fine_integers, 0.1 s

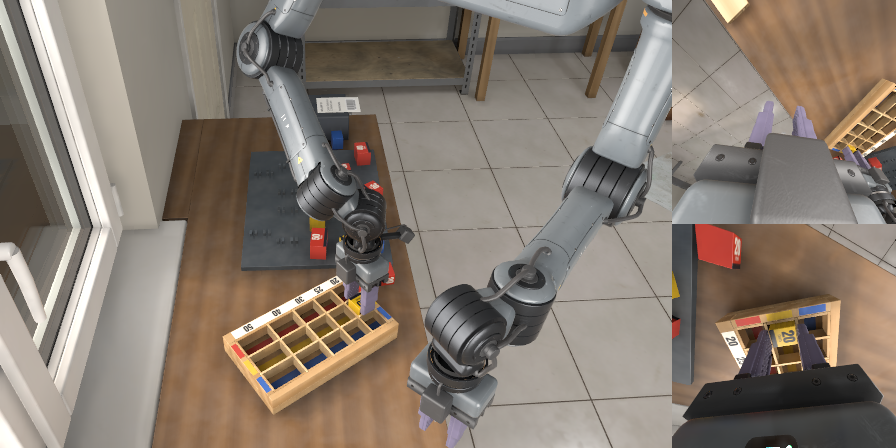R 248 -78 62, 0 0 -100, 24 97 0, 38. L 460 214 204, 0 0 -100, 0 -100 0, 30. Base. Camera 895 374 946, -59 -46 -66, -63 78 1
24786,-7763,6221,3859,31152,4,3828,46007,21354,20410,-31396,-44,-14,3031,0,0,0

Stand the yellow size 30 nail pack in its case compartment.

24694,-7965,8521,3849,31158,-13,3829,46016,21335,20415,-31392,-43,-20,3031,-4,-17,-2
